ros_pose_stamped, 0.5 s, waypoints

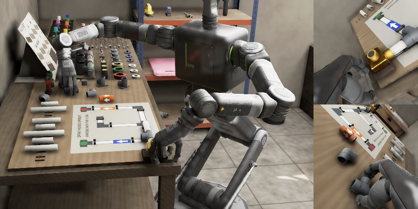R 451 -430 890, 0 0 -100, 47 88 0, 40, tips 15 17 125, 24 73 126, 6 72 125, -10 40 66, -21 39 60. L 614 271 886, 0 0 -100, -78 63 0, 44, tips 15 -17 124, 24 -76 125, 7 -76 125, -10 -40 66, -21 -39 60. Base. Camera 1534 1038 1571, -69 -61 -38, -67 74 2
right_pose: {position: {x: 0.4515, y: -0.4298, z: 0.8903}, orientation: {x: -0.241, y: -0.971, z: -0.002, w: 0.001}}
right_gripper: {position: 0.0400}
right_thumb: {thumb_x: 0.0147, thumb_y: 0.0172, thumb_z: 0.1247}
right_index: {index_x: 0.0237, index_y: 0.0729, index_z: 0.1258}
right_middle: {middle_x: 0.0062, middle_y: 0.0716, middle_z: 0.1251}
right_ring: {ring_x: -0.0099, ring_y: 0.0399, ring_z: 0.0659}
right_little: {little_x: -0.0215, little_y: 0.0388, little_z: 0.0596}
left_pose: {position: {x: 0.6139, y: 0.2705, z: 0.8861}, orientation: {x: -0.430, y: 0.903, z: 0.000, w: 0.003}}
left_gripper: {position: 0.0442}
left_thumb: {thumb_x: 0.0150, thumb_y: -0.0171, thumb_z: 0.1242}
left_index: {index_x: 0.0236, index_y: -0.0764, index_z: 0.1252}
left_middle: {middle_x: 0.0067, middle_y: -0.0761, middle_z: 0.1251}
left_ring: {ring_x: -0.0098, ring_y: -0.0400, ring_z: 0.0663}
left_little: {little_x: -0.0212, little_y: -0.0392, little_z: 0.0598}
base: {forward: 0.0000, left: 0.0000, turn_left: 0.000}

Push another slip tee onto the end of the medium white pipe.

right_pose: {position: {x: 0.4514, y: -0.4302, z: 0.8894}, orientation: {x: -0.241, y: -0.971, z: -0.002, w: 0.001}}
right_gripper: {position: 0.0198}
right_thumb: {thumb_x: 0.0175, thumb_y: 0.0499, thumb_z: 0.1151}
right_index: {index_x: 0.0226, index_y: 0.0577, index_z: 0.1217}
right_middle: {middle_x: 0.0060, middle_y: 0.0567, middle_z: 0.1198}
right_ring: {ring_x: -0.0099, ring_y: 0.0398, ring_z: 0.0606}
right_little: {little_x: -0.0200, little_y: 0.0399, little_z: 0.0543}
left_pose: {position: {x: 0.6141, y: 0.2704, z: 0.8860}, orientation: {x: -0.430, y: 0.903, z: 0.000, w: 0.002}}
left_thumb: {thumb_x: 0.0153, thumb_y: -0.0178, thumb_z: 0.1244}
left_index: {index_x: 0.0239, index_y: -0.0765, index_z: 0.1251}
left_ring: {ring_x: -0.0099, ring_y: -0.0404, ring_z: 0.0662}
left_little: {little_x: -0.0205, little_y: -0.0387, little_z: 0.0598}
base: {forward: 0.0000, left: 0.0001, turn_left: 0.000}
